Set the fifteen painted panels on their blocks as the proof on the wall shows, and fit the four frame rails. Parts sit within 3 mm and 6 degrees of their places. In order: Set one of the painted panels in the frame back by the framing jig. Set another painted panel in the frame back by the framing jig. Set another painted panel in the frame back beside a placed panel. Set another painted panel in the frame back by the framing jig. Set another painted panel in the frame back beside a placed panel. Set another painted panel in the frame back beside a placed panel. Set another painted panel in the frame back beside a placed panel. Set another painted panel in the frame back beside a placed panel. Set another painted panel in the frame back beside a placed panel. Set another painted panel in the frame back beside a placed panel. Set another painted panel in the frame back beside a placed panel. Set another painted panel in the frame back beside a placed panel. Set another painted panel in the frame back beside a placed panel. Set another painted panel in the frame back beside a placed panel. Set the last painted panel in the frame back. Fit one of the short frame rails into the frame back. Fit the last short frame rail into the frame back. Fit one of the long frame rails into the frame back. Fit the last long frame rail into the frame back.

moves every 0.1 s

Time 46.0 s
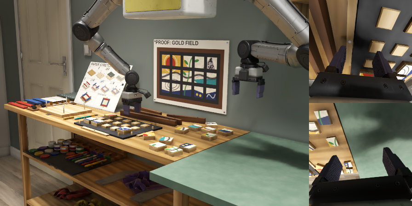C511 R592560592500600500572500431094e624513517 L471600686500600500429500430062e417493674

L551500474
L551500474
L551500474500501500500e523533487
L551500474
L551500474500501500500
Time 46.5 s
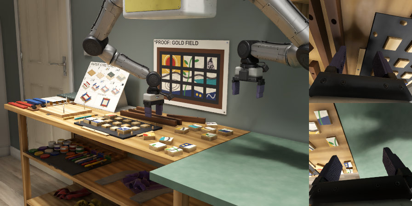C511 R592560592500600500572500431094e624513517 L501600671500600500427500431062e429510669

L551500475500502500500
L551500474
L551500474
L551500474500501500500
L551500474
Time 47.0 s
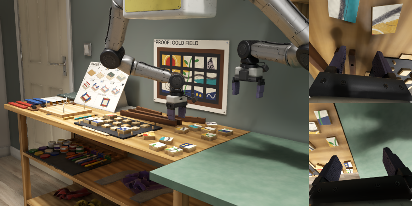C511 R592560592500600500572500431094e624513517 L526600658500600500426500433062e450525662

L551500474500501500500
L551500474500501500500
L551500474500502500500
L550500474
L551500474500501499500
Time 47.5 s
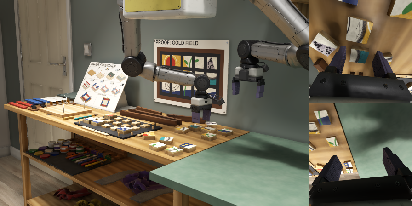C511 R592560592500600500572500431094e624513517 L556600643500600500424500435062e475533654

L550500474
L548501476500501500500
L543502478
L533502483500501500500
L521503489
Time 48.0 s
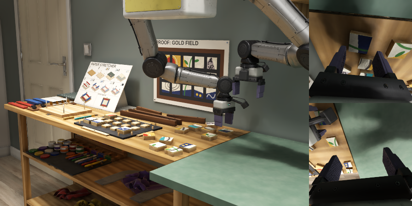C511 R592560592500600500572500431094e624513517 L578601632500600500423500436062e500533644

L509502495
L503500499
hold
hold
L500512500
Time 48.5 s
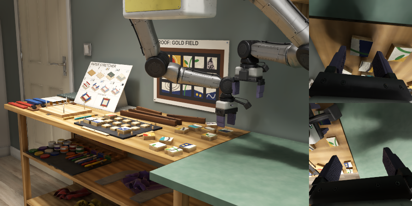C511 R592560592500600500572500431094e624513517 L580601631500600500423500436062e502533643

L500522500
L500522500
L500517500500500499460
L500510500501500499460
L499505500500500500460
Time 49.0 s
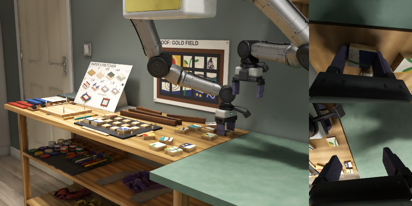C511 R592560592500600500572500431094e624513517 L580611631500600500423500436054e505533640

L500501500500500500460
L501500500500500500460
L500500500500500500490
L500500500500500500490
L500500500500500500490
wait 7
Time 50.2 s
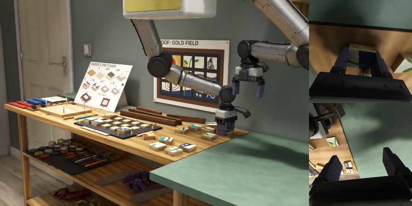C511 R592560592500600500572500431094e624513517 L580611631500600500423500436050e505533640

L500487500
L498475500
L489473503
L478477504
L464484506500499500500
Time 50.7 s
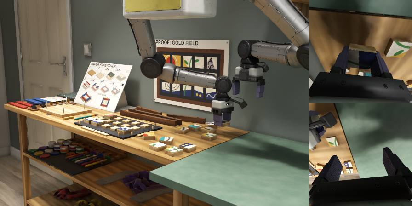C511 R592560592500600500572500431094e624513517 L574599632501600500423501436050e497534644

L453491508
L446497509500499501500
L444499510500498501500
L444500510
L444501510
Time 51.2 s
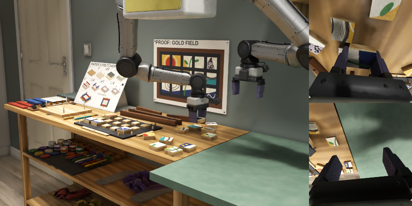C511 R592560592500600500572500431094e624513517 L545598637501600500425501434050e470534651

L444501510500499500500
L444501510
L444501510500499500500
L444501510500498501500
L444500509
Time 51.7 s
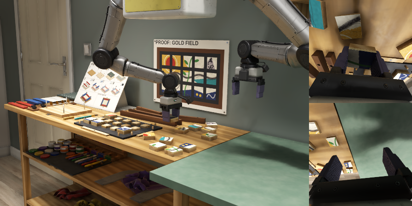C511 R592560592500600500572500431094e624513517 L515598642500600500426500432050e442525657

L445500509499499500500
L445501510
L445501510500499500500
L445500510500498500500
L445500509
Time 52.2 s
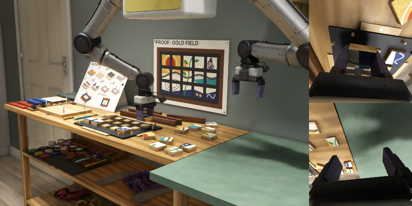C511 R592560592500600500572500431094e624513517 L488598646500600500428500431050e421508662

L444500510500499500500
L444500510
L445501510500499501500
L446502509
L448503508500499500500
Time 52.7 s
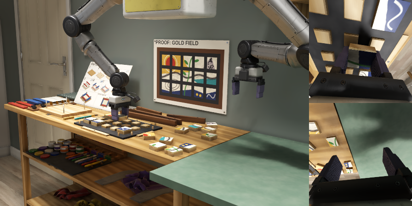C511 R592560592500600500572500431094e624513517 L455599652500600500429500430050e408490667

L453504508500498500500
L465504507
L477504504
L488503501
hold
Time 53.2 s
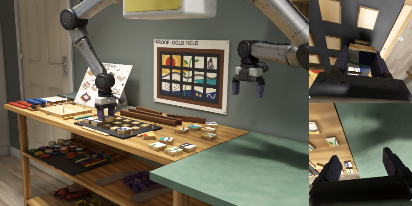C511 R592560592500600500572500431094e624513517 L441601654500600500430500428050e405482668

hold
hold
hold
L501508500
L501516500500500499500
L501516499
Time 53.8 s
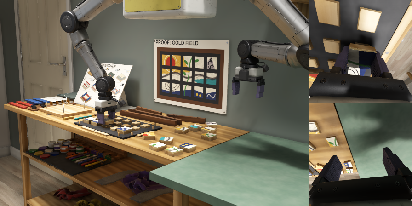C511 R592560592500600500572500431094e624513517 L442605654501600500430500429050e405485666

L500512499
L500510501
L500509501
L500505500
hold
hold
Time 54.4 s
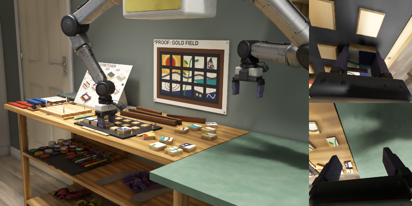C511 R592560592500600500572500431094e624513517 L442609654501600500430500428050e406489664

L500500500500500500510
L500500500500500500506
hold
hold
hold
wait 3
